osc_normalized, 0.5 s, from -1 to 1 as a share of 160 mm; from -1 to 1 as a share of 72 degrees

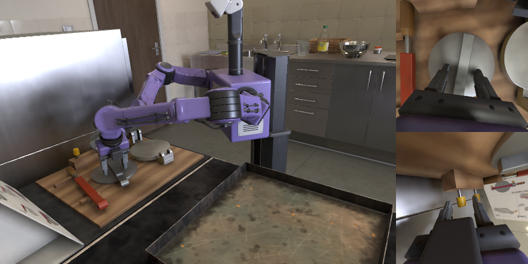R 652 126 82, 89 8 -45, -9 100 -1, 47. L 576 267 37, 13 -33 -94, -93 -37 0, 57. Base. Camera 422 1120 489, -15 -91 -39, -98 19 -6

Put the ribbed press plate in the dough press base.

[0.007, -0.001, -0.009, 0.007, 0.000, 0.000, 0.85, 0.001, 0.001, -0.002, 0.000, 0.000, 0.000, 0.64, 0.000, 0.000, 0.000]
